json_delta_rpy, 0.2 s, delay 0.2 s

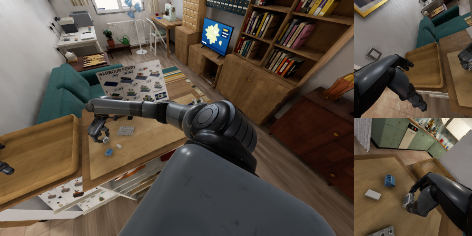R 641 -126 47, 0 3 -100, 17 99 3, 14, tips 15 25 123, 25 66 125, 6 44 69, -13 40 61. L 597 107 312, 0 0 -100, -100 0 0, 96, tips 17 13 122, 29 -106 123, 6 -107 125, -18 -107 121. Base. Head -58 51. Camera 91 -64 657, 34 -53 -78, -85 -53 0

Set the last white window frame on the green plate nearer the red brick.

{"right": {"position": {"x": -1.5, "y": -1.9, "z": 10.6}, "rotation": {"roll": 0.0, "pitch": 0.0, "yaw": -0.5}, "grip": 0.00, "middle": {"middle_x": 0.0, "middle_y": 0.0, "middle_z": -1.6}, "ring": {"ring_x": 0.0, "ring_y": 0.6, "ring_z": -1.0}}}
